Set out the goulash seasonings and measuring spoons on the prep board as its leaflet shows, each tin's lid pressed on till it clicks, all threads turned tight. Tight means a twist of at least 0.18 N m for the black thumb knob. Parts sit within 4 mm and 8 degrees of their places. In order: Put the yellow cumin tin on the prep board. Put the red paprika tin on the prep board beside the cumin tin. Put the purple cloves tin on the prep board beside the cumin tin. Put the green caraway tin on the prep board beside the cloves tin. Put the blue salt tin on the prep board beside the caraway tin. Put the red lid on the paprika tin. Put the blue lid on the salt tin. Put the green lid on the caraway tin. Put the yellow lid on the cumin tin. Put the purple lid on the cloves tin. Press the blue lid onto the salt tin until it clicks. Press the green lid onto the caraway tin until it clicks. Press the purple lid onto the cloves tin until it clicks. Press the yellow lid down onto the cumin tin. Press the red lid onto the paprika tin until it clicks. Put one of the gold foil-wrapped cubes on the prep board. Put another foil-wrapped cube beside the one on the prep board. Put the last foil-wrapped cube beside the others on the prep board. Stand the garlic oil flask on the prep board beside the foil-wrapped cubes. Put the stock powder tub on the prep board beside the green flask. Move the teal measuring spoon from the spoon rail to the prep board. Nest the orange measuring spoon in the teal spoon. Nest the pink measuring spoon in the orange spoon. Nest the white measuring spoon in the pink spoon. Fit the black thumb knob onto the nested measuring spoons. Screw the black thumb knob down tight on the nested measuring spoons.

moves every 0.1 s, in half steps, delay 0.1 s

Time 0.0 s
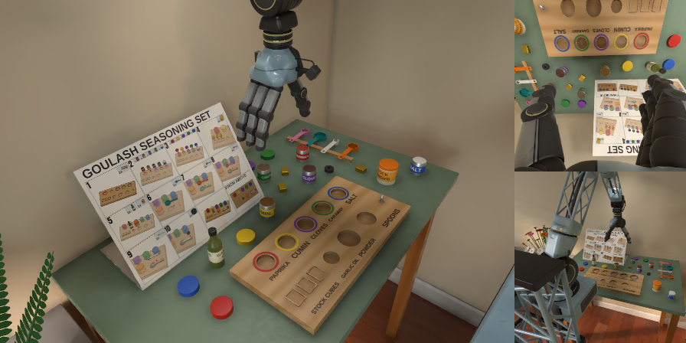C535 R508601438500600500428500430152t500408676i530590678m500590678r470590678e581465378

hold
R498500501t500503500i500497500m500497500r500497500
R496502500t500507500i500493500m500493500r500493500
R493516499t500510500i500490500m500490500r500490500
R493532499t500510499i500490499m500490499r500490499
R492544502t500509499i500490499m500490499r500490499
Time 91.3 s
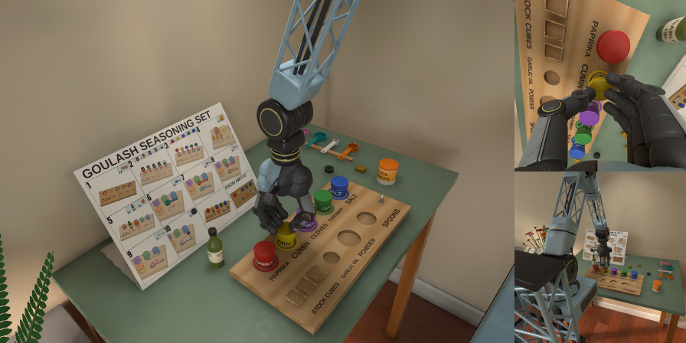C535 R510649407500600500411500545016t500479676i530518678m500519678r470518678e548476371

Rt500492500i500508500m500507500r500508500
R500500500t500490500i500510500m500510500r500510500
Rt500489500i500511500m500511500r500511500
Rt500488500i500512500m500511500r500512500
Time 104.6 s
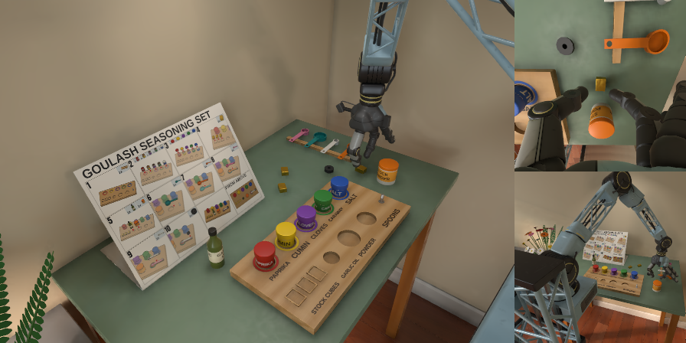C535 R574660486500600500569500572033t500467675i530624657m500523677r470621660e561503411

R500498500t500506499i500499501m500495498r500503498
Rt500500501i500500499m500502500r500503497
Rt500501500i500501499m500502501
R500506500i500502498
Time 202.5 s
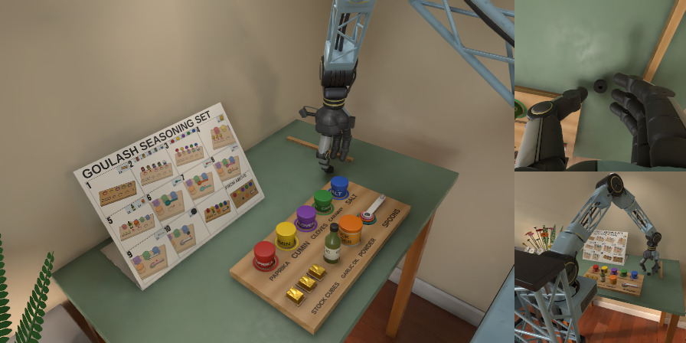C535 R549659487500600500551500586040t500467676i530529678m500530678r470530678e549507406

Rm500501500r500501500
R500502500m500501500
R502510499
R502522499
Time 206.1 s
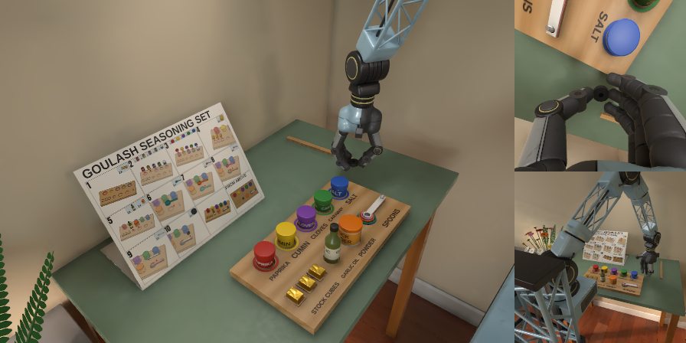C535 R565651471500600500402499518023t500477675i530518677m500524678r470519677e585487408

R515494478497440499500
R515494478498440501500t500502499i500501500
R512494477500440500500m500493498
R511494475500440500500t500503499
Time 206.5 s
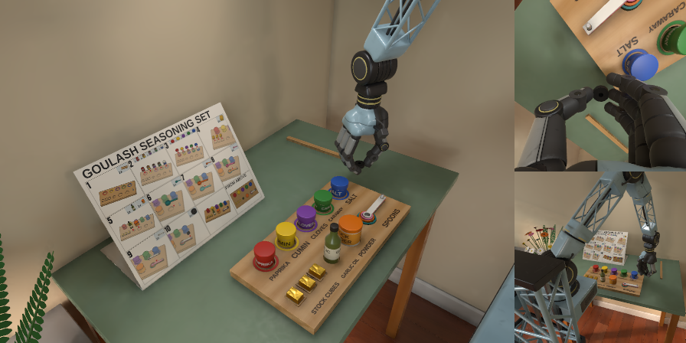C535 R568650466500600500404500473024t500476675i530519677m500523678r470520677e594484407

R511496475500440500500t500505499i500499500m500493498r500499500
R513498474500440500500t500507498i500498500m500492498
R513498474500440500500
R511498475500440500500
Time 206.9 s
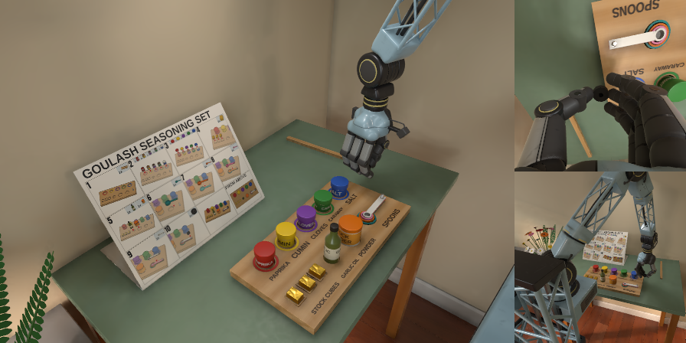C535 R570649460500600500426500433023t500477675i530518677m500524678r470519677e601482406

R511498475500440500500t500504499m500493498
R510498474500440500500t500503499i500501500m500494498r500501500
R509498472498440501500t500502500
R510498474498440501500t500501500i500502501m500495499r500502501
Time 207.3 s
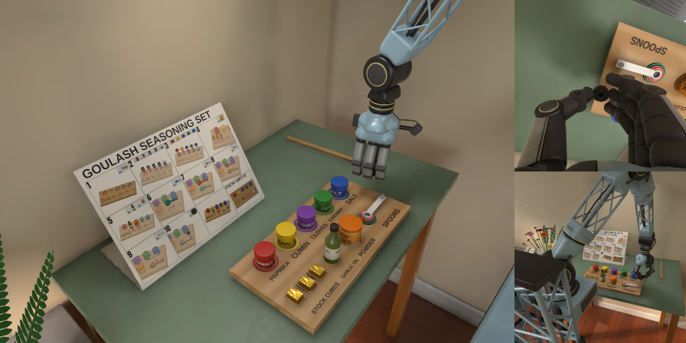C535 R573649455500600500464500407024t500477675i530518677m500524678r470519677e608481406

R510498474500440500500
R510498474500440500500
R509498472500440500500t500501500i500501500m500496499
R510498474500440500500i500501500r500501500e524494494
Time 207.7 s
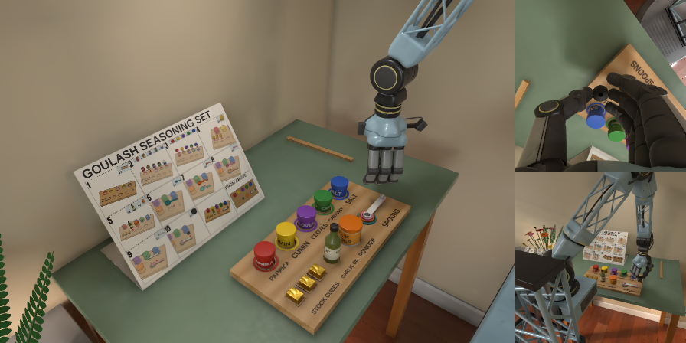C535 R575648449500600500509500400024t500476676i530519678m500524678r470521678e615480405

R510498474500440500500
R509502475500440500500i500501500m500497499
R510510476498446501500
R508526482498456501500t500501499
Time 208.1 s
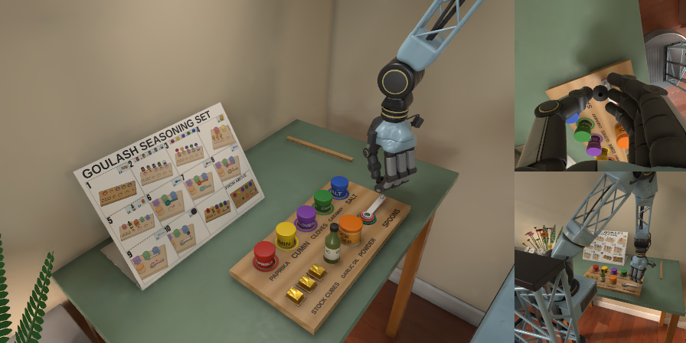C535 R577649443500600500551500414025t500475676i530520678m500523678r470522678e620480404

R505528488500470500500
R501516493
Rt500503499m500496499
Rt500505499i500498500m500495499r500498500
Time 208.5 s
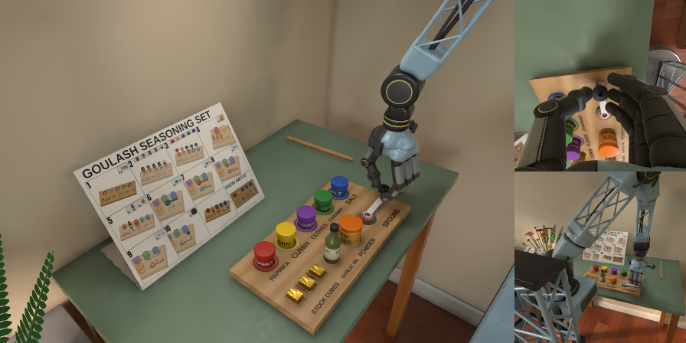C535 R578653442500600500562500422025t500475676i530520678m500523678r470522678e621482407

R500500500500500500500t500507498i500498499m500494498r500498499
R500504500
R500508500t500504499m500495499
R498512501t500503499
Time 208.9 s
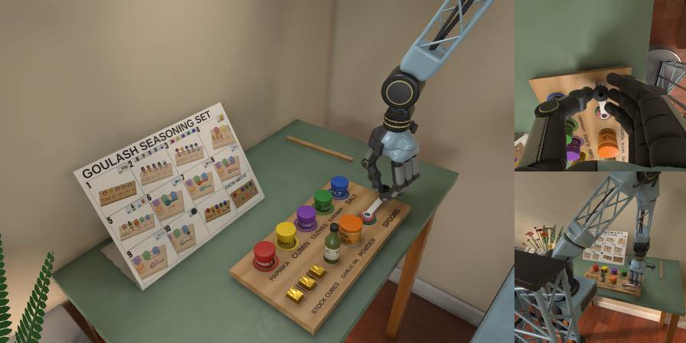C535 R578654442500600500562500422024t500477675i530518677m500524678r470519677e620483407

R498514501t500502500i500501501m500495499r500501501
R500512500
R502510499t500501500
R500508500i500501500m500496499r500501500
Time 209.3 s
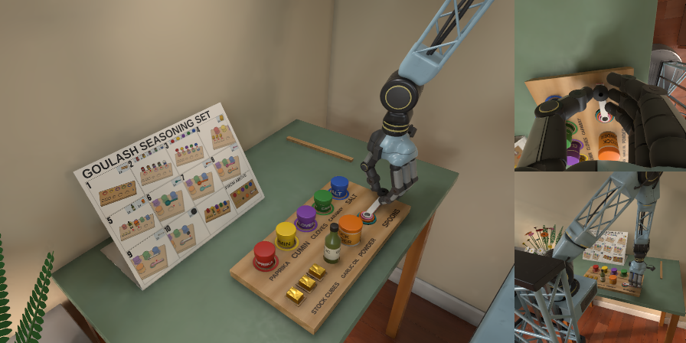C535 R578656442500600500562500422024t500476676i530519678m500524679r470521678e619484409

R500508500
R500506500
Rt500501500
Rm500497499
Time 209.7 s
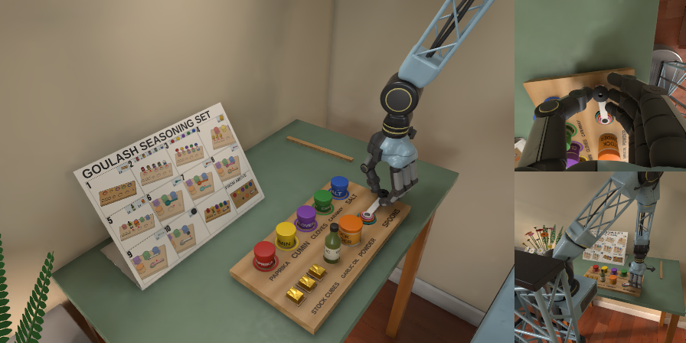C535 R578657442500600500562500422024t500476676i530520678m500523678r470521678e619485410

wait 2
R500502500500526500500
R500502500500558500500
R500502500500584500500i500501500
R500500500500600500500
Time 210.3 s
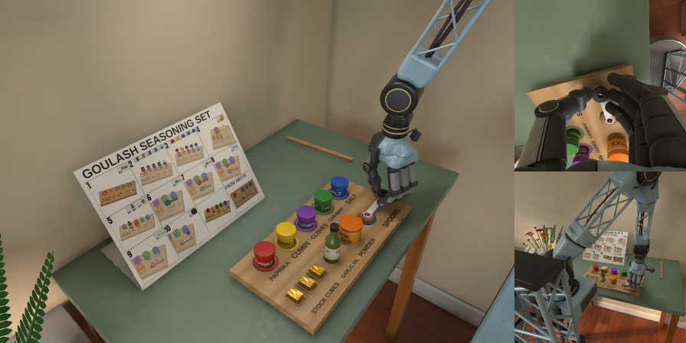C535 R578658442500600500538500407025t500475676i530520678m500523678r470521678e613483408

R500500500500608500500
R500500500500610500500r500501500
R500500500500608500500
R500500500500608500500
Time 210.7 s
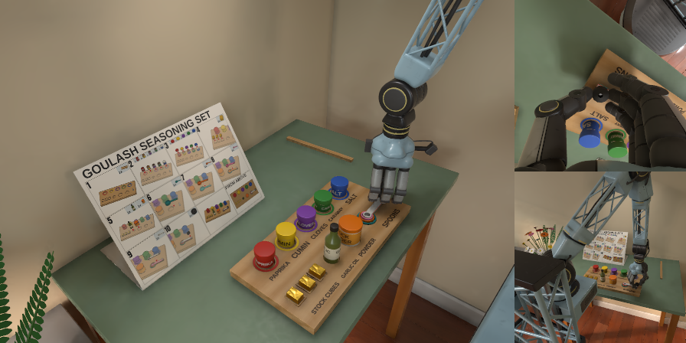C535 R578658442500600500458500409025t500475676i530521678m500524678r470522678e603481406

R500500500500608500500t500502499i500499500
R500500500499608498500r500499500e444496486
R500500500499608498500
R499500498500608500500t500502499m500496499
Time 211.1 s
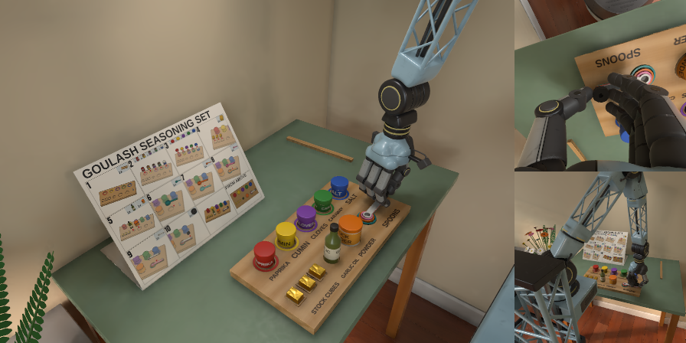C535 R578658441500600500405500468025t500476676i530520678m500524678r470522678e592480403

R499500498500608500500t500503499m500495499
R500500500500608500500
R500500500499608498500i500499500r500499500
R500500500499608498500
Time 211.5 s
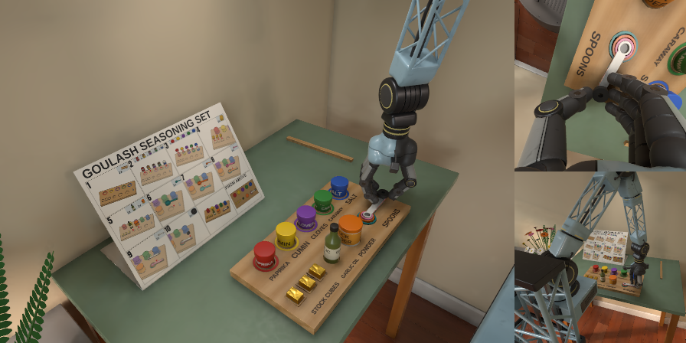C535 R578658441500600500412500548025t500476676i530520678m500523678r470521678e583480400

R500500500500608500500m500496499
R500500500502608499500
R500500500500608500500i500501500r500501500e443508484
R500500500500608500500t500502499m500497499
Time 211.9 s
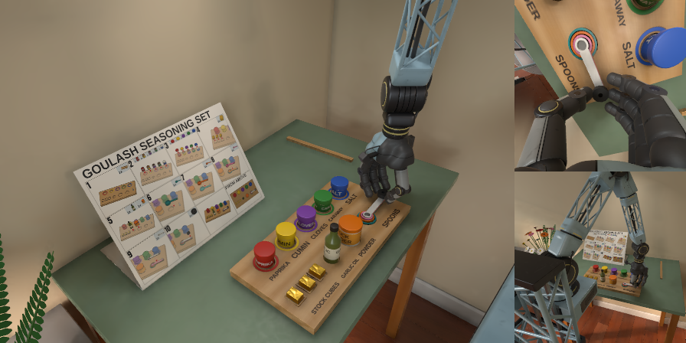C535 R577658441500600500476500597025t500475676i530519678m500523679r470520678e572481397

R500500500500608500500
R500500500499608498500
R500500500499606498500t500504499i500499500m500496499r500499500
R500500500502602499500t500506499i500498500m500495499
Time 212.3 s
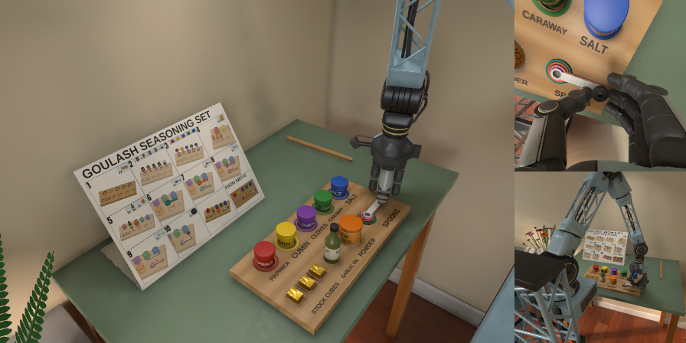C535 R577658441500600499555500584025t500475676i530520678m500523678r470521678e560484394

R500500500502600499500t500507498r500498499
R500500500500600500500t500506499
R501500502500598500500t500504499i500501500m500496499r500500499
R501500502500596500500t500503499r500501501
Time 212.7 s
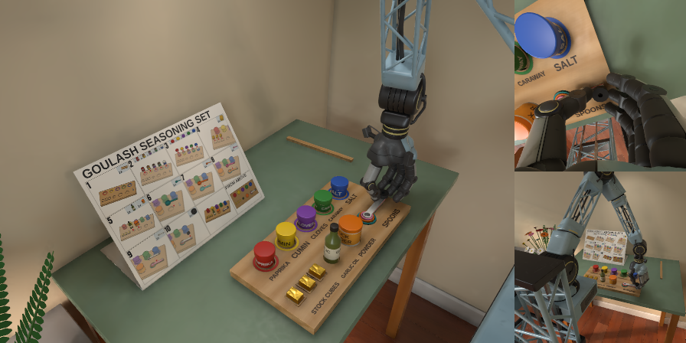C535 R577658441500600500597500523024t500476676i530519678m500523679r470519677e550488390

R503500501500594500500t500502499m500497499
R501500502502592499500r500501501e449528483
R501500502501590497500i500501500r500501500
R500500500500588500500t500502499
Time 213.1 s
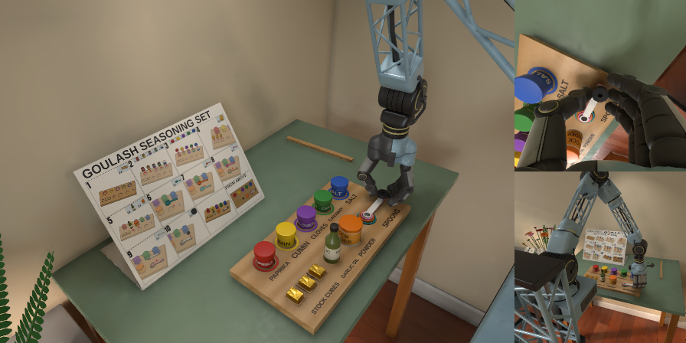C535 R577658442500600500589500454025t500475676i530520678m500523679r470521678e539494386

R503502501500588500500
R503500501500588500500
R502500499500586500500t500504499i500499500m500496499r500499500
R502500499500586500500e467526486
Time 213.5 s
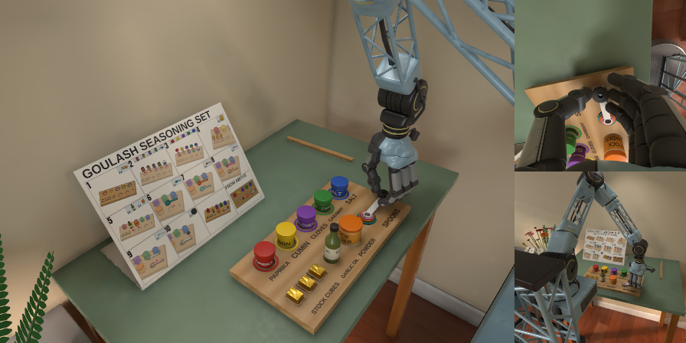C535 R577658442500600500541500409026t500475676i530520678m500524679r470521678e532499384

R502500499500580500500t500501500m500499500
R500500500500566500500t500499500i500501500m500501500r500501500
R500500500500538500500i500502500r500502500
Rt500498500m500501500
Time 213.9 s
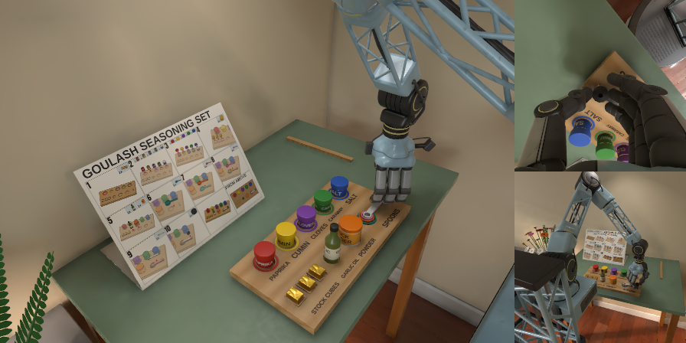C535 R578658442500600500488500401027t500474676i530520678m500525679r470521678e527503382

Ri500502500m500501500r500502500
Rt500496500i500504500m500503500r500504500
Rt500495500i500507500m500505499r500506500
Rm500504499
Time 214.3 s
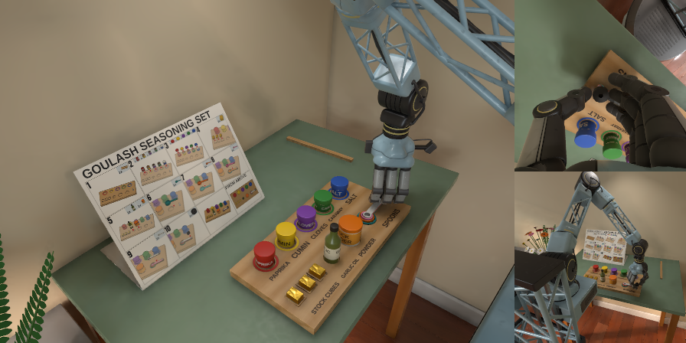C535 R578658442500600500487500401032t500472676i530523678m500527679r470524678e527503382

Rm500502499
R500500500500494500500i500502500r500502500
R499498498500470500500
R499496498500444500500e513486502
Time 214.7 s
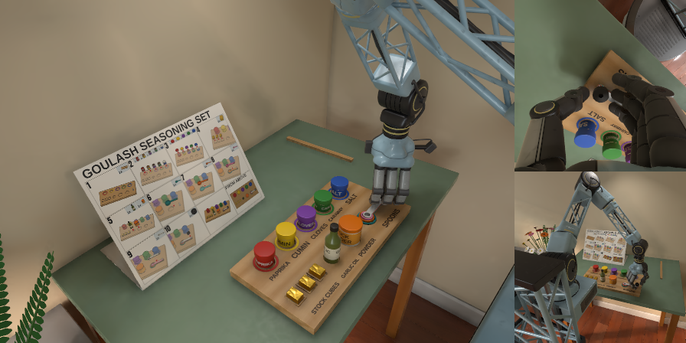C535 R577658442500600500491500400038t500468676i530528678m500530678r470529678e528502382

R499496498500426500500
R497498499500416500500
R500500500500414500500
R500500500500414500500
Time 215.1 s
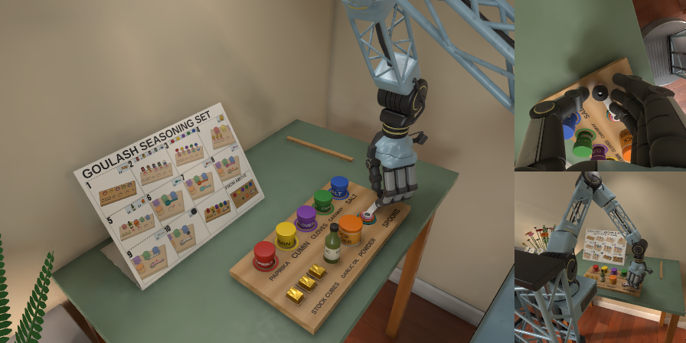C535 R577657441500600500546500411038t500468676i530529678m500530678r470529678e534497384

R497498499500412500500m500499500
R500498500500410500500e531480510
R502500499500410500500
R499500498500410500500
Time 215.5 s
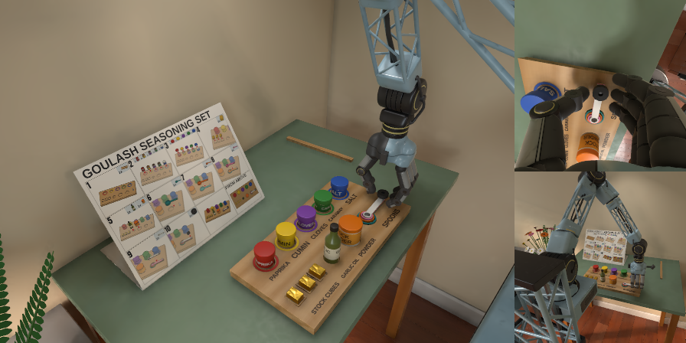C535 R577657441500600500591500459037t500468676i530529678m500529678r470529678e542492387

R500498500500408500500
R500500500500404500500
R499500498500402500500
R501500497500402500500
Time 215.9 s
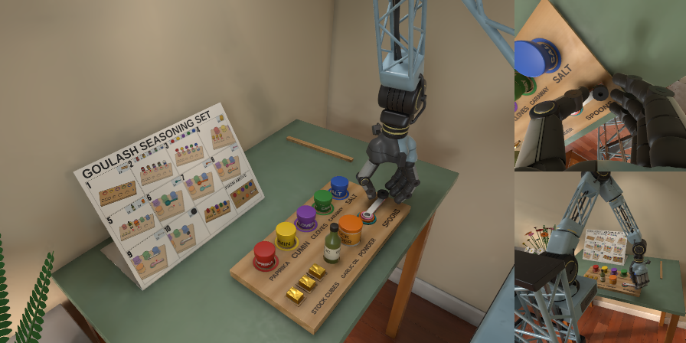C535 R577657441500600500596500529037t500468676i530529678m500529678r470529678e552487390

R500498500500400500500
R500498500500398500500
R501498502498394501500
R502500499498392501500
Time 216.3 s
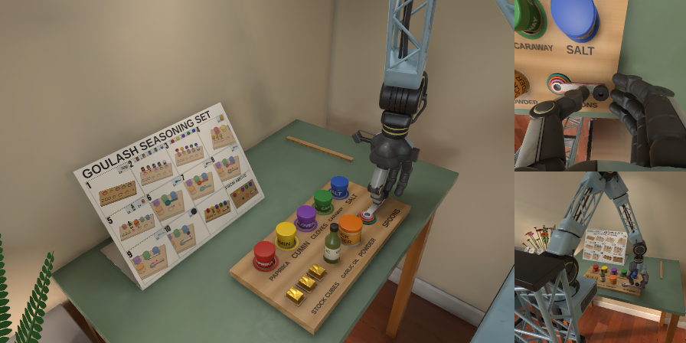C535 R577657441500600501548499588037t500468676i530529678m500529678r470529678e565482394

R500500500500392500500
R500500500500392500500
R500498500500392500500
R503500501500392500500
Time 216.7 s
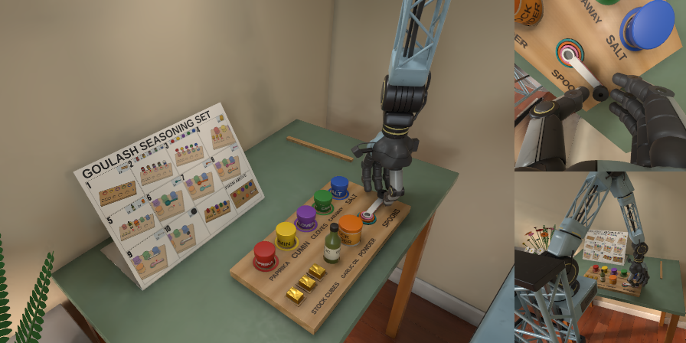C535 R577657441500600500468500595037t500468676i530529678m500529678r470529678e576480398

R502500499500392500500
R500500500500392500500e541498512
R500498500500392500500
R498500501498392501500
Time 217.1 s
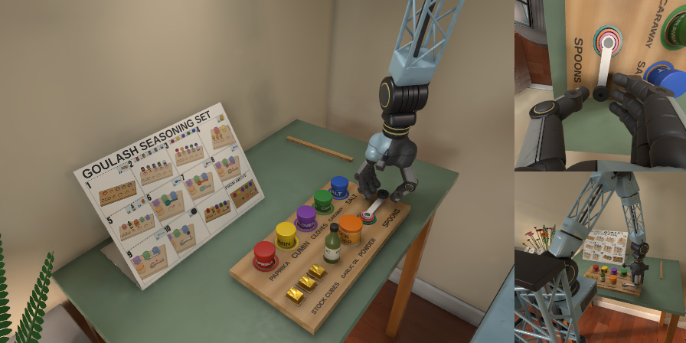C535 R577657441500600501409500541037t500468676i530529678m500529678r470529678e585480400

R501500502498392501500
R501500502500394500500
R500500500500394500500
R499500498500392500500
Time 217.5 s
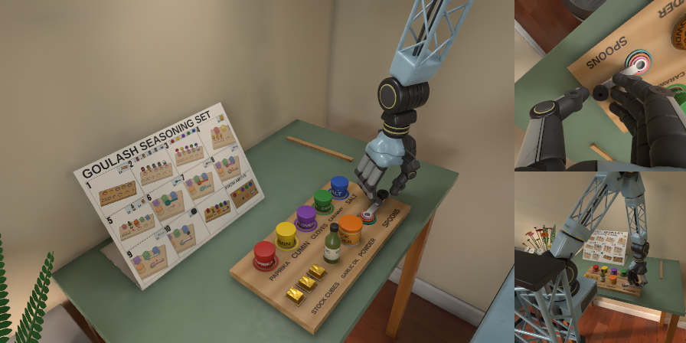C535 R577657441500600500408500461037t500468676i530529678m500529678r470529678e595480403

R500500500500392500500e544504512
R500500500500392500500
R498500501500392500500
R500500500498392501500e551510513
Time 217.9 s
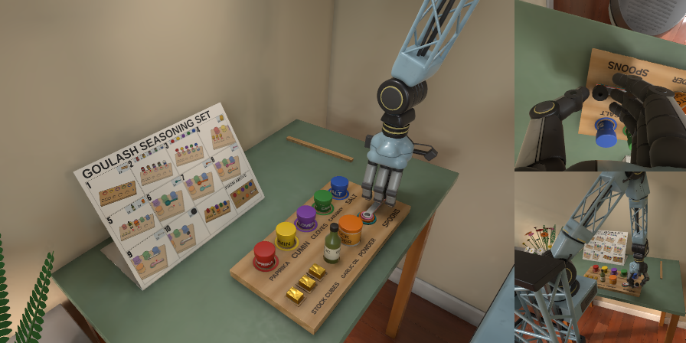C535 R577657441501600500466500406037t500468676i530529678m500529678r470529678e605481406

R500500500499392503500
R499500498501396502500t500503499i500498500m500498500r500498500
R499502498500412500500t500506499i500495500m500496500r500495500
R500502500500434500500t500506500m500496500
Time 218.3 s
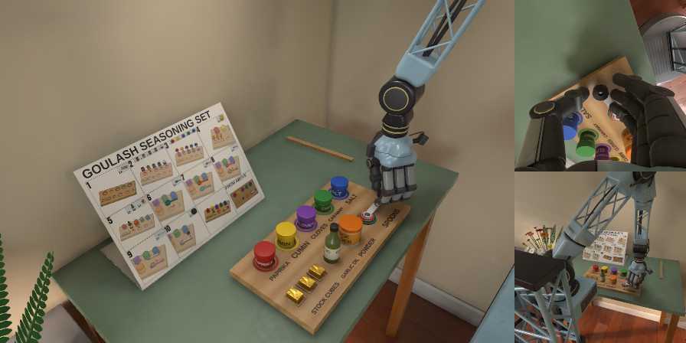C535 R577657441500600500543500410035t500469676i530528678m500528678r470528678e615484409

R500502500501466502500t500505500i500495500m500496500r500495500
Rt500504500i500496500m500499500r500495500
R500500500500500500500t500505498i500498499m500497499r500498499
Rt500515495i500494498m500493498r500494498
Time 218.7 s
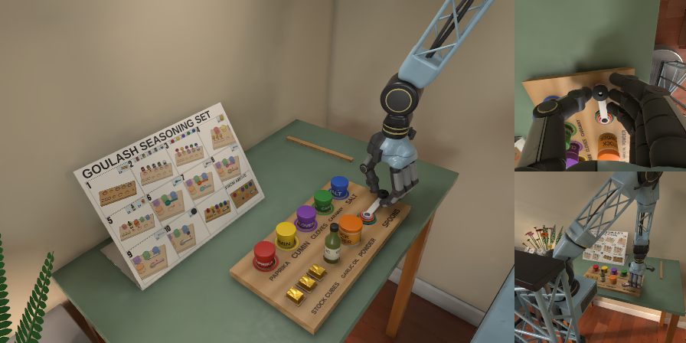C535 R577657441500600500563500422027t500474676i530522678m500525678r470522678e618485409

R500500500t500519492i500492497m500489497r500492497
R499500498500508500500t500516493
R501500497500530500500t500516493m500488496
R503498496500558500500t500516494i500496499m500485496r500496499
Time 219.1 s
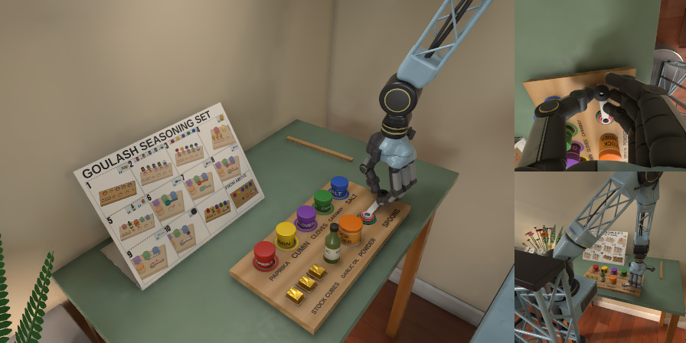C535 R577658442500600500559500419024t500479674i530515675m500525678r470515675e617485409

R503498496500586500500t500514495i500498500m500486496r500498500
R503498496500604500500t500513496m500487497r500499501
R503498496500610500500t500512496i500501501m500488497r500501501
R500500496500610500500t500510497i500502501m500489497r500502501
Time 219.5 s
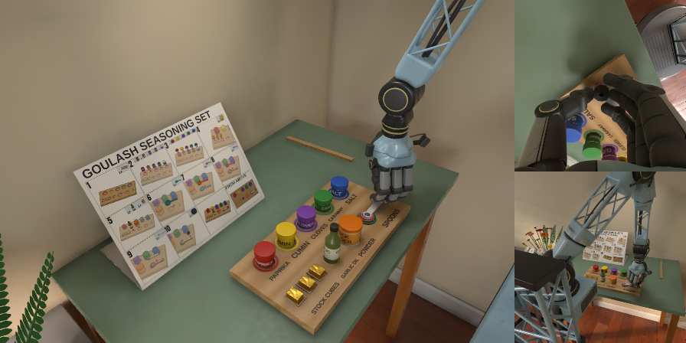C535 R577658442500600500498500400024t500478675i530513675m500525678r470513675e607482407

R500500496500612500500t500508497i500503501m500492498r500503501
R500500496499612498500t500506498i500504501m500493498r500504501
R500500496499610498500t500505498i500504501m500494498r500504501
R500500496500610500500
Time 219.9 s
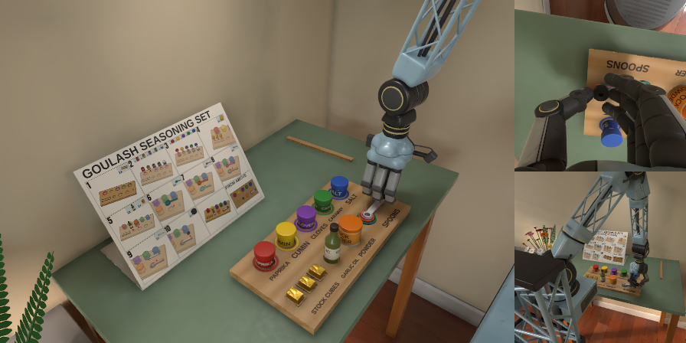C535 R578658442500600500425500434024t500477675i530516676m500524678r470516676e597480404

R500500496500612500500e448496485
R499500498500612500500t500509497i500499500m500493498r500499500
R497500499500610500500t500510497m500492498
R499498498500610500500t500511497i500498500m500491498
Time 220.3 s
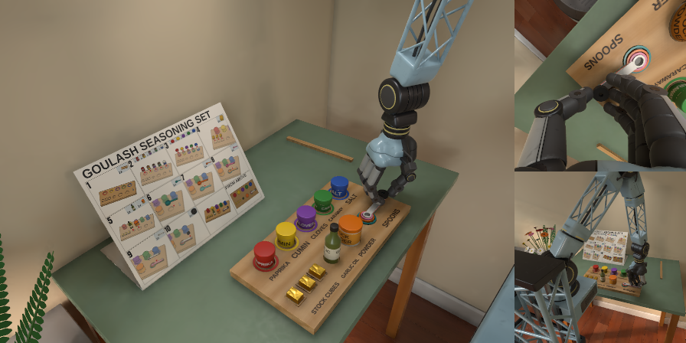C535 R578658441500600500401500510024t500476675i530518676m500524678r470518677e588480401

R499500498500612500500r500498500
R497500499500612500500t500509497
R496500500500610500500t500507498m500492498r500500499
R496500500500610500500t500505498i500501500r500502500
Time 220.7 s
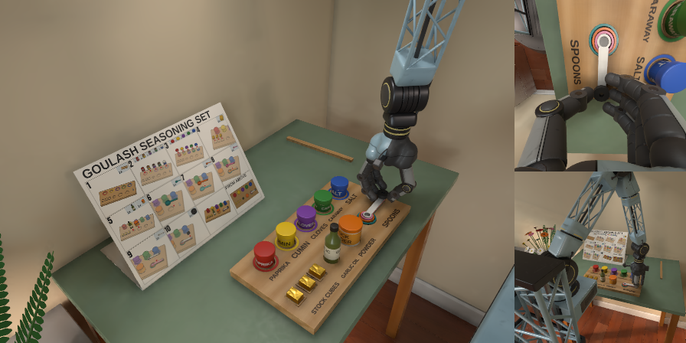C535 R578658441500600500440500580024t500478675i530516676m500525678r470516677e578480399

R497500502500610500500t500503499i500502501m500494499e437508482
R498500501500612500500t500503499i500503501r500503501
R498500501499610498500t500503499m500493498
R498500501499610498500i500501500
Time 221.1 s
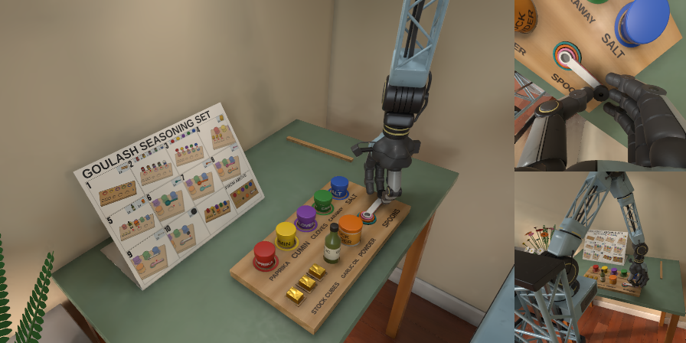C535 R577657441500600500519500598025t500477676i530518677m500525679r470518677e566483395

R498500501500608500500t500504499
R500500500502604499500t500506499r500499500
R500500500502600499500t500506498i500499500m500493498
R500500500500600500500
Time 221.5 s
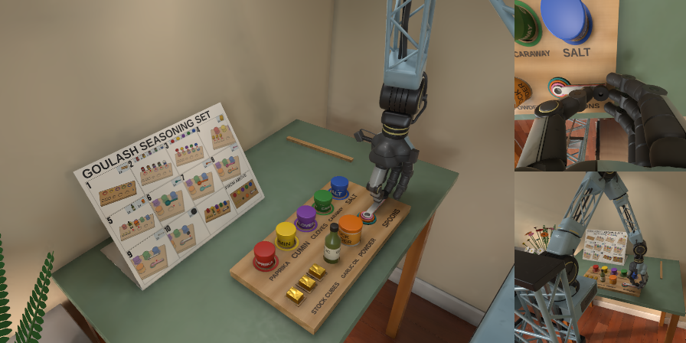C535 R577657441500600500584500555025t500476676i530519677m500524678r470519677e554486391

R501500502500598500500
R501500502500596500500t500504499
R500500500499594498500i500501500m500494498r500501500
R502500499499592498500e448530481
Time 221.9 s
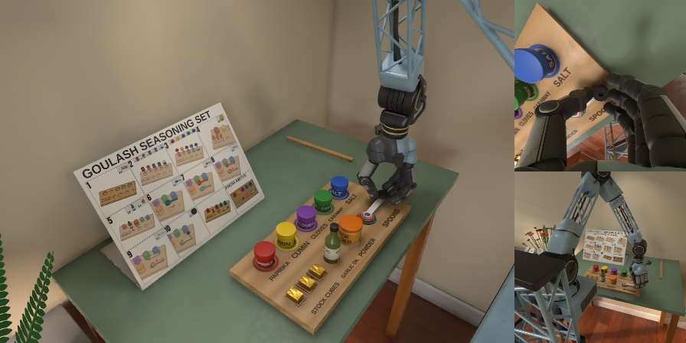C535 R577657441500600500599500484025t500476676i530518677m500524678r470518677e543491388

R502500499500590500500t500504499
R502500499500588500500m500494499
R502502499500588500500
R502500499500588500500t500505498e460528486
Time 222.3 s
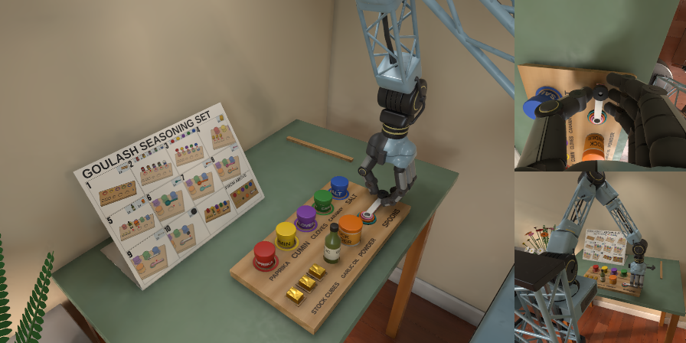C535 R577657442500600499567500426025t500476676i530519677m500524678r470519677e535497385

R502500499499586498500
R500502500499584498500t500504499m500496499
R502500499500576500500t500501500m500499500
R502500499500562500500t500499500m500501500
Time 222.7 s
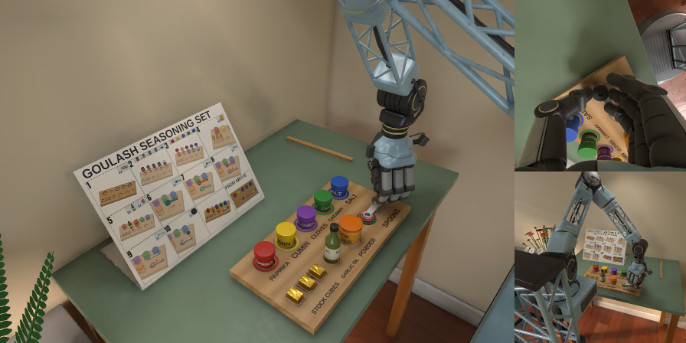C535 R577657442500600499509499400025t500475676i530519677m500524679r470519677e528502382

R502502499500536500500i500501500r500501500
Rt500499500i500502500m500501500r500502500
Rt500499500m500502500
Rt500497500i500504500m500504500r500504500
